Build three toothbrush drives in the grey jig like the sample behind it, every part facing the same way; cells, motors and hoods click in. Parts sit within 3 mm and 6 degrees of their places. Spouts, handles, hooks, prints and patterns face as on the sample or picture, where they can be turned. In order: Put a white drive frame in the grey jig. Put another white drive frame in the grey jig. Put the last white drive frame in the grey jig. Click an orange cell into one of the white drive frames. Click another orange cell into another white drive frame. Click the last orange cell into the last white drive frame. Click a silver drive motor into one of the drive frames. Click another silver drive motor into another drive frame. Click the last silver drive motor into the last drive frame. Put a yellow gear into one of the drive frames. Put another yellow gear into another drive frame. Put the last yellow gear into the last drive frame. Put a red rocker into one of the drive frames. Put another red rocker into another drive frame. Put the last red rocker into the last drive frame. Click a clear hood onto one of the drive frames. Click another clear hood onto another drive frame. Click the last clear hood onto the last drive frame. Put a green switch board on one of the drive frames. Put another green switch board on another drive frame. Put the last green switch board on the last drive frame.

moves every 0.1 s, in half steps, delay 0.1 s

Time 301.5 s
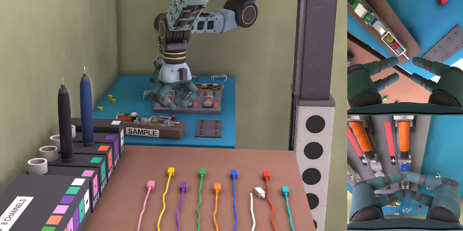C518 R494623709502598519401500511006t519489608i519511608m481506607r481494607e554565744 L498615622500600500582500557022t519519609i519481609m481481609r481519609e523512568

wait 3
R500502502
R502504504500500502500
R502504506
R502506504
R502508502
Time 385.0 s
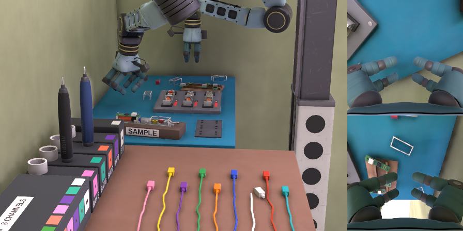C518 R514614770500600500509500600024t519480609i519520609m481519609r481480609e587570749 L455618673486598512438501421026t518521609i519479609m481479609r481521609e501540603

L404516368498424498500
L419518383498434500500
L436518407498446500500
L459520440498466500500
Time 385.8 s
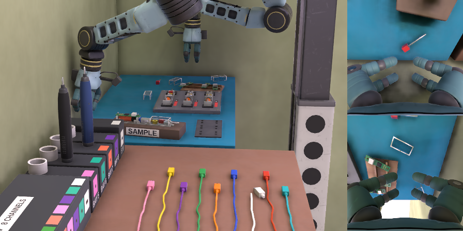C518 R514614770500600500509500600024t519480609i519520609m481519609r481480609e587570749 L434624644483599502490500400026t518521609i519479609m481479609r481521609e501541603

hold
hold
hold
L504508500
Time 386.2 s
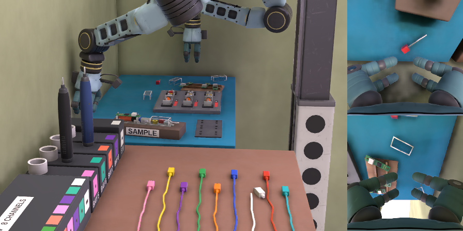C518 R514614769500600500509500600024t519480609i519520609m481519609r481480609e587570749 L434625644483598502490500400026t518521609i519479609m481479609r481521609e501541603

L504518500
L506530500498500500500
L506536500
L506532500
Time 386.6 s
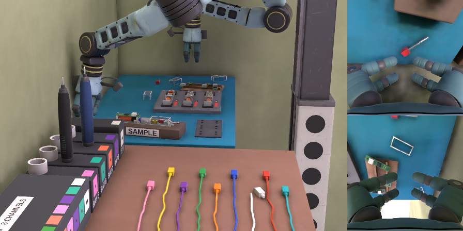C518 R514614769500600500509500600024t519480609i519520609m481519609r481480609e587570749 L434628644483598502490500400026t518521609i519479609m481479609r481521609e501542604

L504524500
hold
hold
L500502500
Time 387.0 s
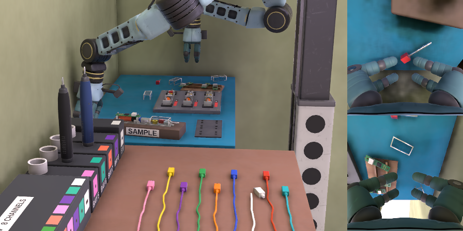C518 R514614769500600500509500600024t519480609i519520609m481519609r481480609e587570749 L435632644483599501490500400026t518521609i519479609m481479609r481521609e502543606

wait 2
Lt500494500i500506500m500506500r500494500
Lt500496500i500503499m500503499r500497499
Lt500498499i500504498m500504498r500496498
Lt500495500i500505500m500505500r500495500
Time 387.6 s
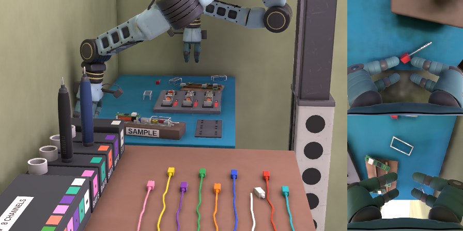C518 R514614770500600500509500600024t519480609i519520609m481519609r481480609e587570749 L435632644483598501490500400018t518517609i519482609m481483609r481518609e502544606

Lt500496501
Lt500496501i500504501m500504501r500496501
Lt500500501i500500501
Lt500499499i500502499m500501499r500499499
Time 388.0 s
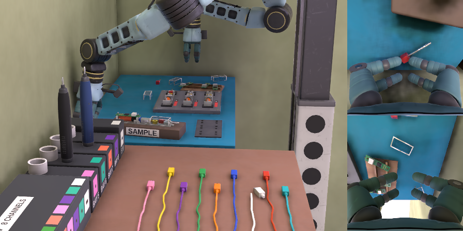C518 R514614770500600500509500600024t519480609i519520609m481519609r481480609e587570749 L435632644483598501490500400011t518513609i519486609m481488609r481513609e502543606

Lt500499498i500502498m500501498r500499498
Lt500497498i500504498m500503498r500497498
Lm500502499
hold
hold
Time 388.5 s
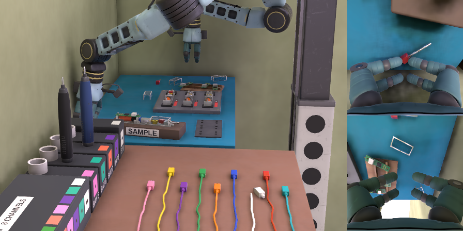C518 R514614770500600500509500600024t519480609i519520609m481519609r481480609e587570749 L435632644483598501490500400009t518512608i519487608m481490607r481510607e502543606

L506502508
L513500515
L521500527
L525500533
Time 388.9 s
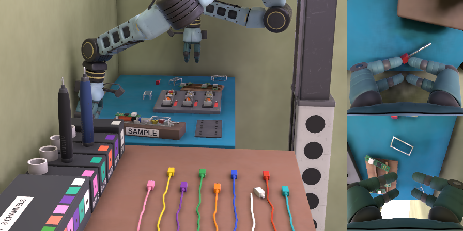C518 R514614769500600500509500600024t519480609i519520609m481519609r481480609e587570749 L436632646483598501490500400009t518512608i519487609m481490607r481510607e502544606

L530502539
L532502543
L534502545
L534502545
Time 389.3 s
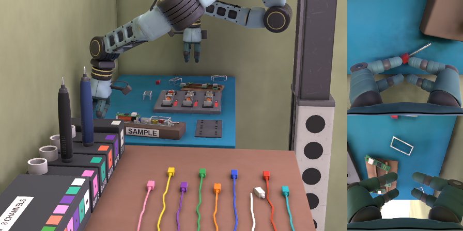C518 R514614770500600500509500600024t519480609i519520609m481519609r481480609e587570749 L441632652483598501490499400009t518512608i519487609m481490607r481510607e502544607

L530502539
L525502533
L517502521e496498504
L511504514
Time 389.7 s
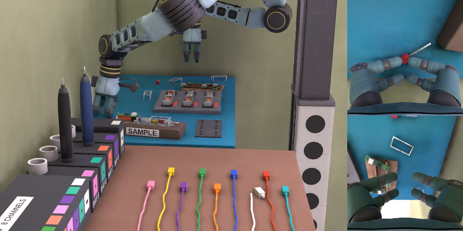C518 R514614770500600500509500600024t519480609i519520609m481519609r481480609e587570749 L446632659483598501490499400009t518512608i519487609m481490607r481510607e503546608

hold
hold
hold
Lt500499500i500502499
Li500501500
